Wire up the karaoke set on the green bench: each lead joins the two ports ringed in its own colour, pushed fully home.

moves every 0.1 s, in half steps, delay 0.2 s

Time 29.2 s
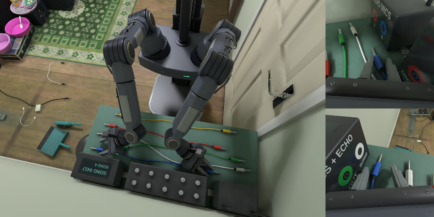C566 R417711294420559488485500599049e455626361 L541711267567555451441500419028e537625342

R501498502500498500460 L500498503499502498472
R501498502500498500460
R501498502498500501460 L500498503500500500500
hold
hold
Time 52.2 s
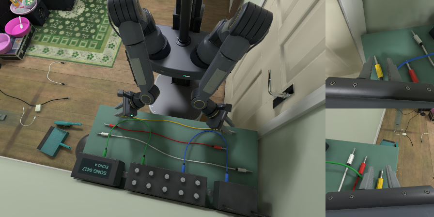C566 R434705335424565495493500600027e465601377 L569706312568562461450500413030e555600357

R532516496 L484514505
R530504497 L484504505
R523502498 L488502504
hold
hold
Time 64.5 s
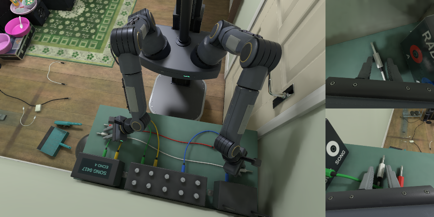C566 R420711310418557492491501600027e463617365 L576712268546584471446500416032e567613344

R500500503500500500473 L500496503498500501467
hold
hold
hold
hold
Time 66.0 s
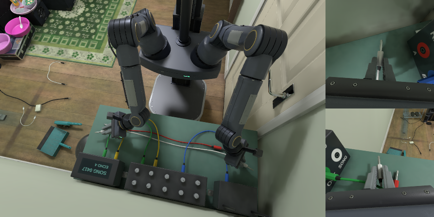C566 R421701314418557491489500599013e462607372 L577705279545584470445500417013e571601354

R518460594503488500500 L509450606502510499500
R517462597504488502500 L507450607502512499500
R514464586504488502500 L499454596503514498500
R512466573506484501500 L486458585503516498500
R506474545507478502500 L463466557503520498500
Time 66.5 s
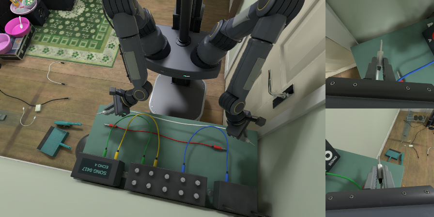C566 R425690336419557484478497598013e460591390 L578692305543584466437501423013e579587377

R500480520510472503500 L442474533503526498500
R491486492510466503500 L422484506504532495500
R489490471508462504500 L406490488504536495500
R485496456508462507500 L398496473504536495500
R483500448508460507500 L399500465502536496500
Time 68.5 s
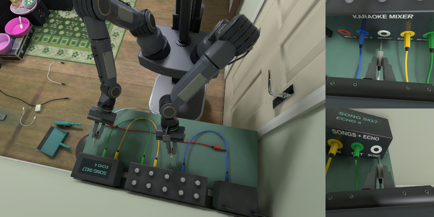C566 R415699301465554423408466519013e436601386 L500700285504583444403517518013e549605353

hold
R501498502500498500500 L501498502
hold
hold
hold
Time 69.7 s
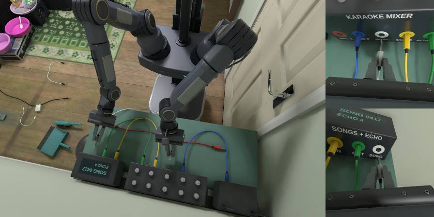C566 R415700300465554423408466518013e436602386 L500701284504583444403517519013e549605352

R499498488 L501500494
R498498477 L498500487
R496500468501502502500 L496500478
R493498460 L495500469
R493498460 L494500465498502501500
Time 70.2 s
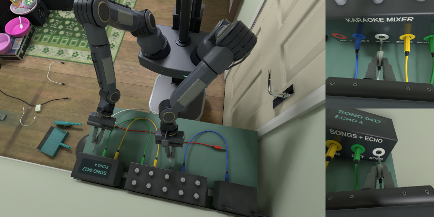C566 R414701295464554424408466519013e438603383 L499701281504583444403517519013e548607351

R492496459 L493498460
R491498462500500500500 L493498460
R493498463 L493498460
R494498465 L493498468
R495498476e506510488
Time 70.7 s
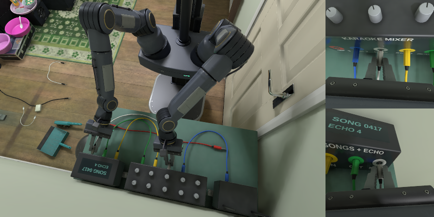C566 R413701287464556425408466519013e441606378 L498701273504583445403517519013e548612347

hold
L496498478
hold
R496498481 L497500480
R498498491497500500500 L498500491496500501500
R501498502500500500500 L501500502500500500500
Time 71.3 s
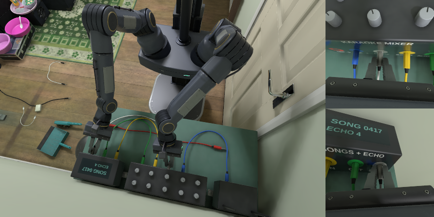C566 R413701287464556425408466519013e442607377 L498701273505584446403517519013e547613346

R502498503 L502500503
R501498502500500500514 L501500502500500500514
hold
hold
hold
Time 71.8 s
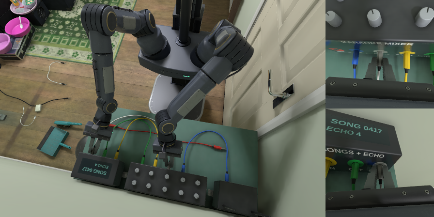C566 R413701287464556426408466519013e442606378 L497701273505584446403518519013e548612347

hold
hold
L502496503
R502490506 L502488506
R503482510 L504480509
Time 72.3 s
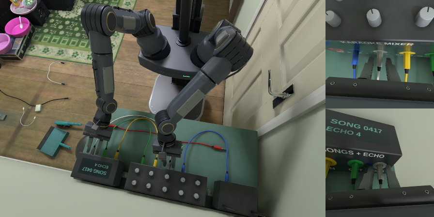C566 R413701287464556426408466519027e442606378 L497701273505584446403518519027e548612347

R506470515496506498500 L511470514498496501500
R509466518492512493500 L520466517497488502500
R509464518490520487500 L529466516495480504500e502472523
R509470518488528484500 L535470514495474504500
R512476516486532485500 L537476513495472504500
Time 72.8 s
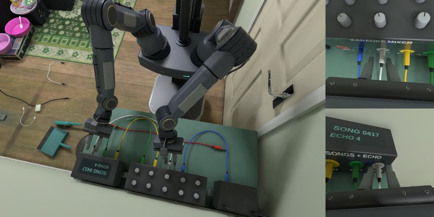C566 R414695290462555426408470525027e445600382 L500695276507583445402517513027e550606351

R513484520485534484500 L541484512492468503500
R513490525486536485500e541494495 L544490512492468503500
R513494528486538488500 L545496514492468503500
R516498528487538490500 L547496513492468503500
R514500529487538490497 L545498514491466502500
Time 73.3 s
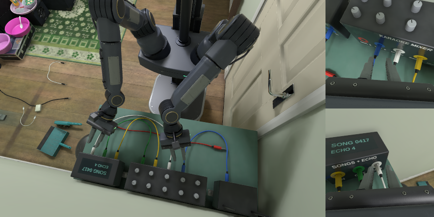C566 R416690295448553433417487554027e454598383 L510691278519580444402514486027e550602356

R515498531488538491500 L544498515491466502500
R515498531490538493500 L545498517493466500500
R517498532491540492500 L546496518493464500500
R517498530494540492500 L547498520492464499500
R517500532495540494500 L547500520490464500500
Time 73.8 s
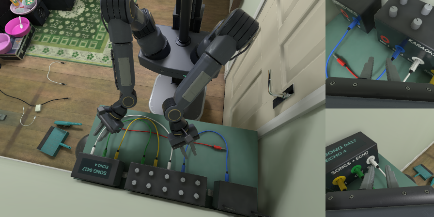C566 R420690302432552448439501579024e461598381 L522691282535577446410510457027e548600358

R517500532495540494500 L548500521492464499500
R517500532498540494500 L547498520492464499500
R517500532501542492500 L548500521490464497500
R517502530503540490500 L547502520492464496500
R515504531503540490500 L545502521492464496500
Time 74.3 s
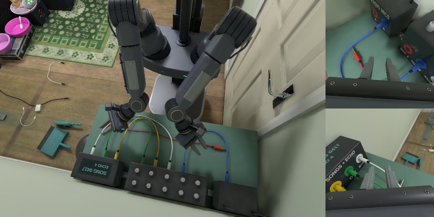C566 R425690310421555473471506596024e465600378 L534691287551572454429506430027e547600359

R517506532504538489500 L545504521492464496500
R515506531504538489500 L544504519492466496500
R516508528504536489500 L542508519493468498500
R515512524507532490500 L536510518495472496500
R510508520506524491500 L527508513496478498500
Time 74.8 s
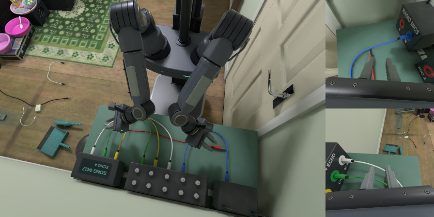C566 R429692317422563503507504600024e465604374 L546692292566568468455502411027e545602357

R505506514502516493500 L517504510498486497500
L508500507499494498500
R501500504500502500500
hold
hold
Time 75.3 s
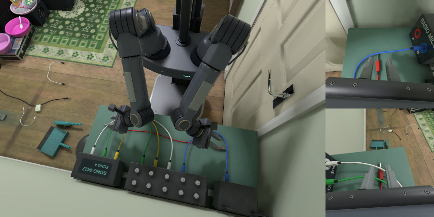C566 R431694321428567516522500598024e464606373 L551694294571566476468500405027e544603356

L501500502
hold
hold
R498498501
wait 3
R489500506 L514498499
R474500509 L534500495
R452502513 L560500487
R439504515 L581504482
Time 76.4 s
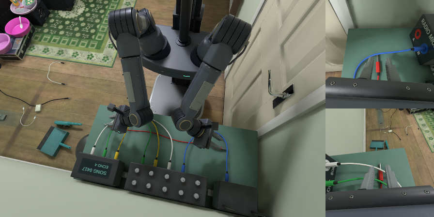C566 R428694321427567516522500598024e463606373 L554694293571566476467500405027e546603355

R438516514 L582512484
R447528512 L570526488
R464550509 L546542491
R486564505 L520556497
R504564502 L495554504
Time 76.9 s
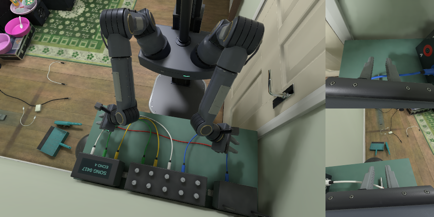C566 R415700324427567516522500598024e457608372 L571699289571566476467500405027e553604352

R516550498 L478544507
R529528496 L460526510
R537512493 L452512513
R541502492 L446502515
R542500493 L444502515
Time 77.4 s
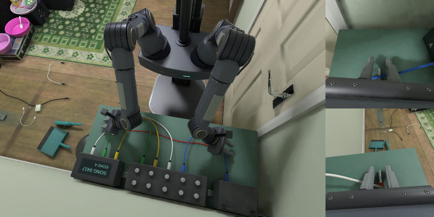C566 R419711323427567516522500598024e459614367 L565709291572566476467500405027e547610349

R540498493e527508493 L448504514
R532498493 L458506511
R522498496 L472508509
R512500499 L481506504
R504500502 L492504503
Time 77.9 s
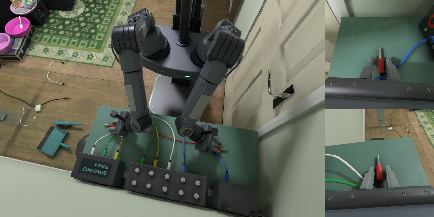C566 R428711321427567517522500598024e465616366 L553711293571566476468500405027e541612349

hold
R501498502
R501498502500500500476 L501498502500500500473
hold
hold
hold
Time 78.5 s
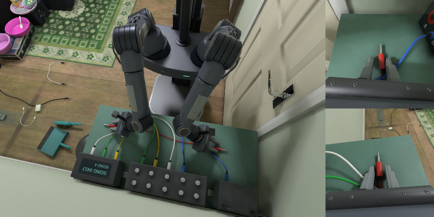C566 R429712321427567517522500597023e465616365 L553711293571566476468500405027e540613349

hold
hold
hold
R501490502 L500494503
R501480502 L501484504
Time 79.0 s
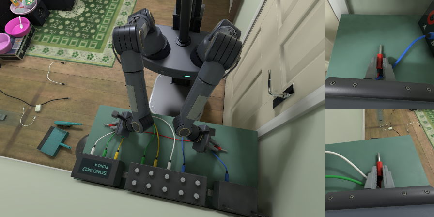C566 R429712321427567517522500597012e465616365 L553711293572565476468500405013e540613349

R502464503 L501468504
R502452503 L501456504
R505440506 L502444506
R508434511 L505440514
R516434528498496501500 L508440531500504500500
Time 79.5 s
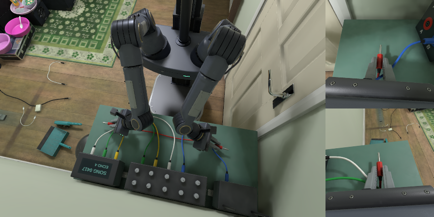C566 R429702321427567517522500598012e464610369 L553703294571566476467500405013e543608352

R522446546498490501500 L514448552500510500500
R529458566497484500500 L519454576502514499500
R534468579496482501500 L524462589502516499500
R542474581496480501500 L526470593502518499500
R550478570496478501500 L526474583503520498500
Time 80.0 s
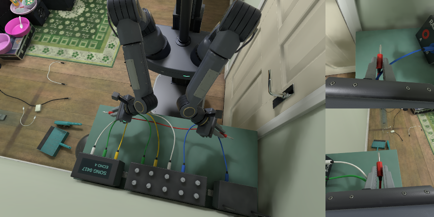C566 R435690334426567507512502599012e464595384 L557690308569566469459501409013e552593365

R561482545494474499500 L524478559503524498500
R572486519494470499500 L522480533503526498500
R583488488494464499500 L522486503503530498500
R591490465492462499500 L520490480503534498500
R592494449490462497500 L518494467503534498500
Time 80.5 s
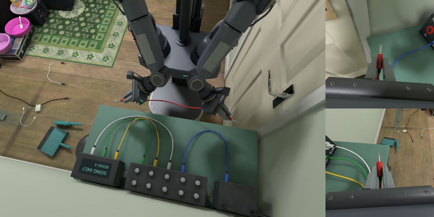C566 R452685343427566485487508599012e468588396 L563685320562565456439504420013e563585378

R590498443492462496500 L516496458502534496500
R588500434494460495500 L515498449502536496500
R590502426494458495500 L513500443502536496500
R589504422492458493500 L513502440502536496500
R587506423492460493500 L512504439500536497500
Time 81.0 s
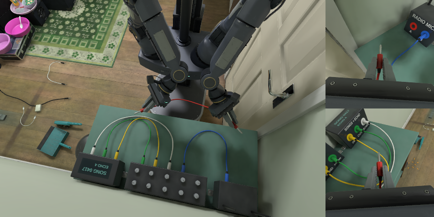C566 R475685327439567457454514588012e476589394 L567685309547565441418508443013e570585379

R586504424492460493500 L510504440500536497500
R586504424492460493500 L510502440499536496500
R587504426492460493500 L510502443501536494500
R587504426492460493500 L510504440502536496500
R585506427492460493500 L509506441500536497500
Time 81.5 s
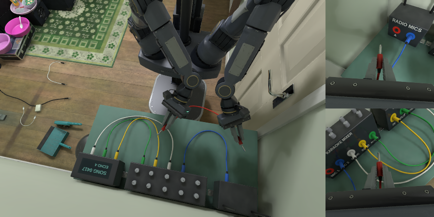C566 R498687307462566435428522565012e481595387 L570686292529564429405512472013e575586377

R582512429492460493500 L509510446500534497500
R576520434494462492500 L509518451499534496500
R568528437494462492500e514538465 L507526452499534496500
R557534445497466492500e512540466 L505534459500530497500
R546538451497468492500 L504538462500526497500
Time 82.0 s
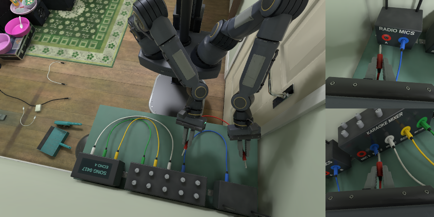C566 R519691289490564424412530536012e485603379 L573691278508565424401516502013e581591370

R532536459498476494500 L501536467500520497500
R519532468498484497500 L497530472499514498500
R509522478499492498500 L497520482499508498500
R500514487499496498500 L497512490
hold
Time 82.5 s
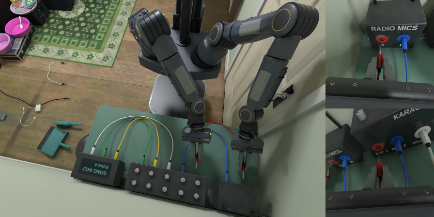C566 R528700279507563423408534519012e487612371 L574700270497565424403517518013e590600361

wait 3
R498498501
hold
hold
L497498502
hold
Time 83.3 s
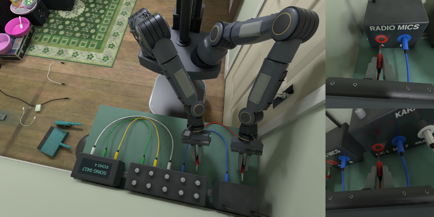C566 R528701278508563423408534518012e486613371 L573701269497565424403517518013e590601361

hold
hold
R498498497 L498496497498502501500
R496498491502498499500 L496496491
R496498481503498498500 L495496479500504500500
R493498473503498498500 L490496470
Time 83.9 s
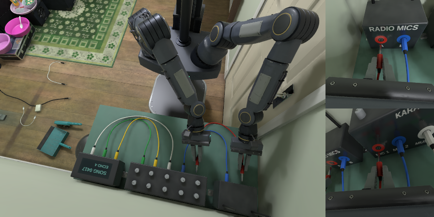C566 R527701277508563423408534518012e486613370 L573700268496564424403517519013e590602360

R492498466 L491498464500502500500
R489500461 L489498461
R490500463 L490496463
R490498460 L489496461
R490498463 L490496463
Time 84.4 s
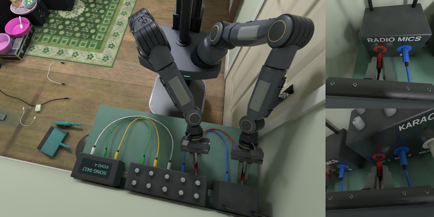C566 R526701269510565424408535518013e483619366 L571700260495565424404517520013e586604356

R492498466 L490496463
hold
hold
hold
R497498492497500500500 L497496492497500500500
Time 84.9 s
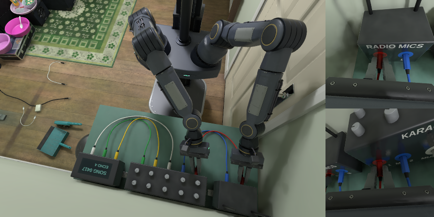C566 R526701266510566425408534518013e481622364 L571701257496566425404517520013e582605354

R500498503500500500500 L500496503
R499498506 L500496503498500501500
R497498502500500500514 L498498501500500500514
hold
hold
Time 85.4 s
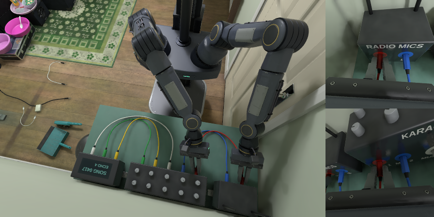C566 R526701266510566425408534518013e480620364 L571701257496566425403517520013e583604354

R498498501
R500498503
hold
L501494504
R499490506 L500490507
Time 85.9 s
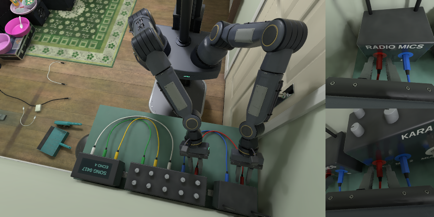C566 R526701266510566426408534518027e480620364 L571701257496566425404517520027e582604354

R498482511498500501507 L498482511500500500507
R489470523 L495470521498500501500
R479464535500502503514 L492462533498500501514
R464456549498502504500 L486456545497500502500
R452452563496502508506 L482452556498500504518
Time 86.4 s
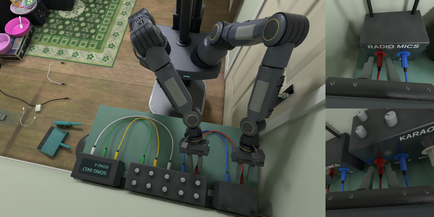C566 R524696270509566425408534518040e479615367 L570695261496566425403516520029e583600359

R440454570494502509500e481428559 L476454562496500505500
R432454576496502511507e475430563 L473454567496500505506
R427458576496502511500e468438564 L473458567496500505500
R426458578496502511506 L473456567496500505507
R424458576496502511500 L471456569496500505500e496468565
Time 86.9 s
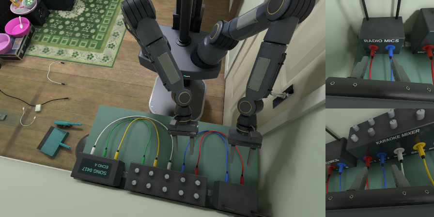C566 R509684287503563422405527518053e473597383 L565684276493563423403513519053e584590373

R429458575497502510500 L472458566496500505500e496470565
R436462568497502510500 L475462561496500505500
R446468558497502510500 L481468552498500504500
R461476541498502507500 L485476536
R473484527498502504500 L488484524498500501500
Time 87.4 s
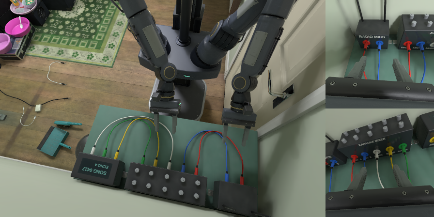C566 R492674305497560420404519518059e462586400 L558674292490560421402509519060e585583390

R486492515 L495492514
hold
hold
hold
hold
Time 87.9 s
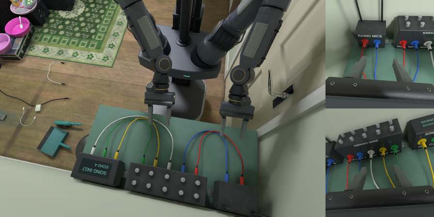C566 R488673309495559420403518519059e459584404 L557672295490560421402509519060e585583393

hold
hold
hold
hold
hold
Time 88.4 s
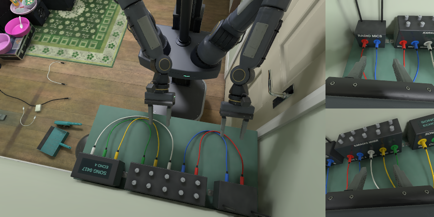C566 R488672308495559420403518519059e459584404 L557672295490560421402509519060e585583393

hold
hold
hold
hold
hold
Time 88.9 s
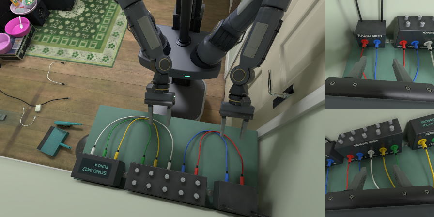C566 R488672308495559420403518519059e459584404 L557672295490560421402509519060e585583393

done
